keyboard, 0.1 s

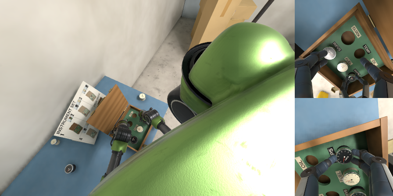R -23 939 286, 0 100 0, 78 0 -63, 33, tips 0 -25 145, 12 26 146, -12 24 146. L -152 853 179, 0 100 0, -33 0 94, 81, tips 0 50 146, 12 -48 147, -12 -48 146. Base. Head -43 62. Camera 1003, 0 88 47, 100 0 0

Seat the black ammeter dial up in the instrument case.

R> f2 x15 L> x1
